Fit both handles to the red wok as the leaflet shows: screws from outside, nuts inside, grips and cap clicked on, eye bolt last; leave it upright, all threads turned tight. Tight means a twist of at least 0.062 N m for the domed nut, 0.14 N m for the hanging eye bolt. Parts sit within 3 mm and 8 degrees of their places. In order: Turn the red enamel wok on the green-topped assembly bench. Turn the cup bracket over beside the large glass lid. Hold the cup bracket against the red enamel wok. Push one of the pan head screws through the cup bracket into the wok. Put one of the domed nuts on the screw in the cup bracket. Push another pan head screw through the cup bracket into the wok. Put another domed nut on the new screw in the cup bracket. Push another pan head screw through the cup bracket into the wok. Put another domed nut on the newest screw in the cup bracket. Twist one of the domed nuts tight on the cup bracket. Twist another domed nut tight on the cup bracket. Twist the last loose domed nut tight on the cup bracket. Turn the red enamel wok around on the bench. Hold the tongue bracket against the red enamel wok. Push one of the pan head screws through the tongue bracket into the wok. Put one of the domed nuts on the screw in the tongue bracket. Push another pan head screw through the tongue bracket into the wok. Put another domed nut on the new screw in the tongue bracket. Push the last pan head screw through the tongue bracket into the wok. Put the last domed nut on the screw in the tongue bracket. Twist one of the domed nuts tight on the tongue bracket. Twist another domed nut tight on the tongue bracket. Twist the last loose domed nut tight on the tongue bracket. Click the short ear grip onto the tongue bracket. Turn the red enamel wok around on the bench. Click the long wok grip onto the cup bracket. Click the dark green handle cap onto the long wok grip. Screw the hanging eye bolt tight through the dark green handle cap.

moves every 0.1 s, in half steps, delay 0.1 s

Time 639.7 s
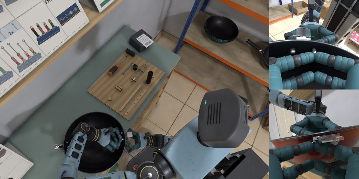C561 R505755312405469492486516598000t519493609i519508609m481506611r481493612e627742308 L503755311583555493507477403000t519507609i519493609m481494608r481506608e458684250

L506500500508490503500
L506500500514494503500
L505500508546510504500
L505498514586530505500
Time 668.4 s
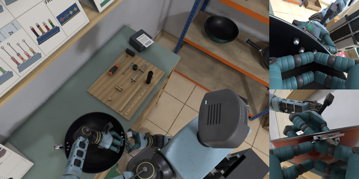C561 R505755312405469492486516598000t519493609i519508609m481506611r481493612e627742307 L504754309583556497537441428000t519506608i519493609m481494608r481506609e461690242

hold
L504500498498498500500
Lt500499500i500502499m500502499r500498499
Lt500501500i500501500m500499500r500499500
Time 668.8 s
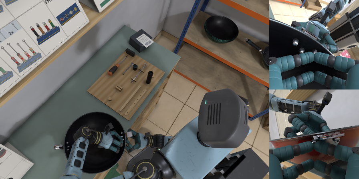C561 R505755312405469492486516598000t519493609i519508609m481506611r481493612e627742307 L504754309582557497536444426000t519506608i519493609m481494608r481506609e461690242

Lt500502500i500498500m500498500r500502500
L504500500t500504500i500495500m500496500r500504500
Lt500506500i500492500m500494500r500508500
hold
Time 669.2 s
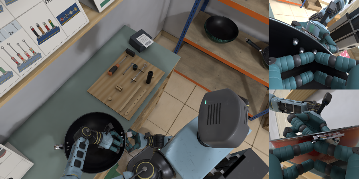C561 R505755312405469492487516598000t519493609i519508609m481506611r481493612e627742307 L504754309582557498537443427001t519508608i519492609m481491609r481507609e461690242

Li500497500
hold
hold
Lt500501501
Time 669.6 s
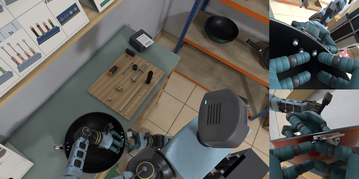C561 R505755312405469492486516598000t519493609i519508609m481506611r481493612e627742307 L505754309582557497537443427011t519513608i519486609m481486609r481514610e461690242

L502496498478492498500e495494512
L503490492438476495500
L503484490400462490500
L507480491375452486500
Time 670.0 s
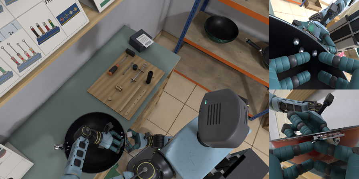C561 R505755312405469492486516598000t519493609i519508609m481506611r481493612e627742307 L504753309583555495539435435012t519514609i519486609m481486609r481514610e461689243

L508478495365448483500
L510478499361446479500
L510478505361442479500
L509480507361438479500
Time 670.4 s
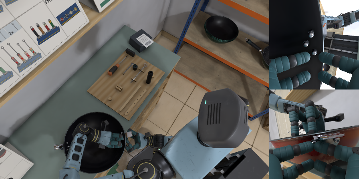C561 R505755312405469492487516598000t519493609i519508609m481506611r481493612e627742307 L505750307590542486542409494012t519514609i519486609m481486609r481514610e460692249

L509482511363436479500e500496496
L509484515363434481500e504492478
L507486519365434485500e504484472
L504490520364436489500
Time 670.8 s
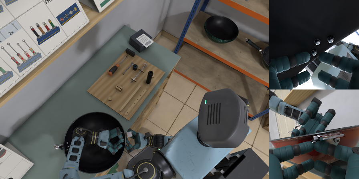C561 R505755312405469492486516598000t519493609i519508609m481506611r481493612e627742307 L507747309598519497515438577012t519514609i519486609m481486609r481514610e460692249

L502494522364438491500
L500498522364440489500
L498502522365440483500
L494506520367436477500
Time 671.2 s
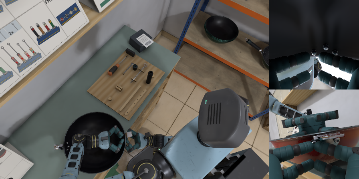C561 R505755312405469492486516598000t519493609i519508609m481506611r481493612e627742307 L507746313597519517481509598012t519514609i519486609m481486609r481514610e461689243

L493510515370432475500
L493514513372432474500
L493516509372434476500
L494518505369438477500
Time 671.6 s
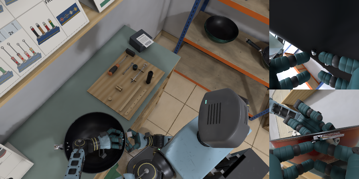C561 R505755312405469492486516598000t519493609i519508609m481506611r481493612e627742308 L505747317590526535457572555012t519514609i519486609m481486609r481514610e463687237

L494518502367442479500
L494520500367446479500
L494518496368448475500
L497518492366452471500
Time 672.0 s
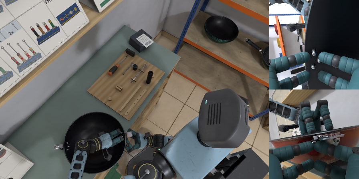C561 R505755312405469492486516598000t519493609i519508609m481506611r481493612e627742308 L504751317582543538462590478012t519514609i519486609m481486609r481514610e465685233

L499516488364452467500e481498537
L501516484364450467500
L504512480366446473500
L506506476365442483500
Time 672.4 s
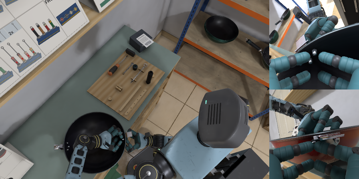C561 R505755312405469492487516598000t519493609i519508609m481506611r481493612e627742307 L503754315582552524491553416012t519514609i519486609m481486609r481514610e462685238

L506502478386452491500
L505500486426470496500
L502500494464486499500
hold
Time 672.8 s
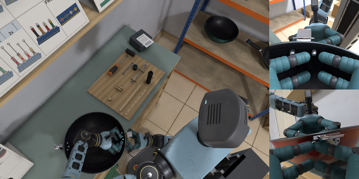C561 R505755312405469492486516598000t519493609i519508609m481506611r481493612e627742307 L504755312582557510519491402012t519514609i519486609m481486609r481514610e461684241

hold
hold
Lt500495500i500505500m500505500r500495500
L504500498502498500500
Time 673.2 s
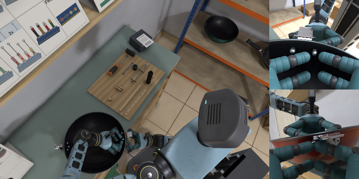C561 R505755312405469492486516598000t519493609i519508609m481506611r481493612e627742307 L504755311582557509520486403012t519514609i519486609m481486609r481514610e461684242

Lt500495500i500505500m500505500r500495500
Lt500495500i500505500m500505500r500495500
Lt500495500i500505500m500505500r500495500
L502498502506502500500t500499499i500501499m500501499r500498499
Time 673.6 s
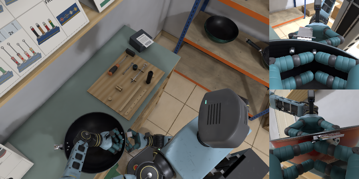C561 R505755312405469492486516598000t519493609i519508609m481506611r481493612e627742307 L504755311582557510521486403000t519508610i519492609m481492609r481508610e461684241

L504500506538516503500t500499498i500503497m500503497r500497497
L503500512576532506500
L503496516603544510500t500496498i500505497m500505497r500495497
L505494518615550517500i500506497r500495497
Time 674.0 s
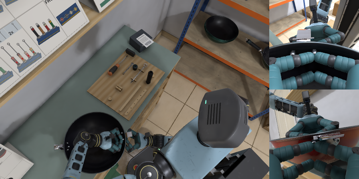C561 R505755312405469492486516598000t519493609i519508609m481506611r481493612e627742307 L504755313582555515512510401000t519507609i519493608m481494608r481506608e461684240

L505490518620550526500t500496498m500505497r500494497
L505486516622546532500t500495497i500507496m500506497r500494496
L507484513622544532500i500508495m500506496
L507482511622542530500t500495496m500507495r500493495
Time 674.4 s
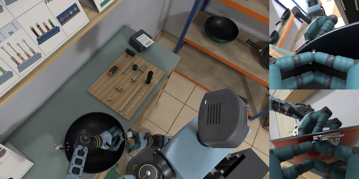C561 R505755312405469492486516598000t519493609i519508609m481506611r481493612e627742307 L504754316581552529482568429000t519506609i519492609m481494608r481506608e463685236

L509482507622544526500t500494496i500509494
L510482503622546524500t500494495i500510493m500508494r500492494
L512482499621548522500
L512482497621548520500t500493495i500511493m500509494r500491493
